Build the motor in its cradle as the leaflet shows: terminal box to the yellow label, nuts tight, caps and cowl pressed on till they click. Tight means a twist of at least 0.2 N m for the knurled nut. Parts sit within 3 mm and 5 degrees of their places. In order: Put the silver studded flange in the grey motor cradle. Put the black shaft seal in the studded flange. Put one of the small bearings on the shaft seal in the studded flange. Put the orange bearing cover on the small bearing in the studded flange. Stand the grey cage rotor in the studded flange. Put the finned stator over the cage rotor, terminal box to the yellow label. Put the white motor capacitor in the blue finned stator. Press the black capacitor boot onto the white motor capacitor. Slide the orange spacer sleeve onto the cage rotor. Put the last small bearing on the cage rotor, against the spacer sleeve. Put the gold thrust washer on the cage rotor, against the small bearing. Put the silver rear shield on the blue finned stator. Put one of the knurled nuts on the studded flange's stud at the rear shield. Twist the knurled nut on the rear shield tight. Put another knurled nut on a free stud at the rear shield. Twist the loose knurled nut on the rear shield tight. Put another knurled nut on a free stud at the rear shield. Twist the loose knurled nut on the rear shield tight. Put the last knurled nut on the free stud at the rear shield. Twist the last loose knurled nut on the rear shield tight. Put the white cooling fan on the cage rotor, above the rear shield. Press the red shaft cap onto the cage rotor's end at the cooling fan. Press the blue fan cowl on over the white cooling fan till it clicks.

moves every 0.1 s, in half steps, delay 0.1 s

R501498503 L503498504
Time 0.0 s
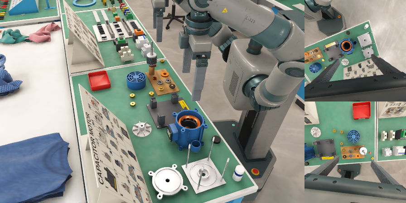C541 R506634524500600500491500600128e534606593 L528616403500600500509500400128e603589402

hold
R501500503
Re495498502 Le497494496
hold
Re491490509 L502498501e503486488
Re490488511 L502500501e504482487
Re489484513 Le508478484
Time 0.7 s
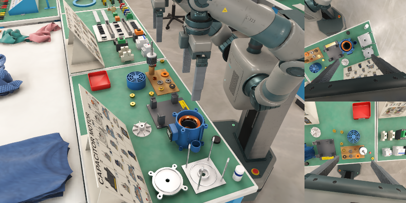C541 R506634524500600500491500600128e534605594 L528616403500600500509500400128e604589402

R504500502e487484514 Le508476484
Re487482514 Le507474481
Re486478515 Le508472479
Re486476515 Le509468478
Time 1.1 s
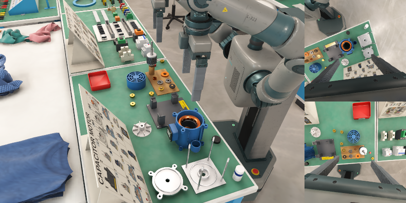C541 R506634524500600500491500600128e533602596 L528616403500600500509500400128e605585399

Re485474517 Le509466478
Re483474516 Le509464476
Re483472516 Le508462475
Re483470516 Le508462475
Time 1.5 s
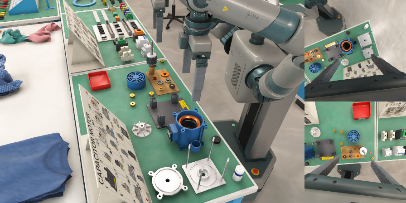C541 R506634524500600500491500600128e531598599 L528616403500600500509500400128e607580396

Re483470516 Le505460476
Re483470516 Le505460476
Re482470514 Le504460478
Re482470514 Le502460477
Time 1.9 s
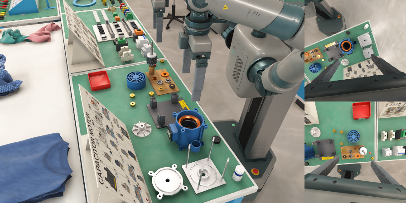C541 R506634524500600500491500600128e528593601 L528616403500600500509500400128e609573392

Re483470512 Le502460477
Re483470512 Le501460479
Re484470510 Le501460479
Re484470510 Le499462479
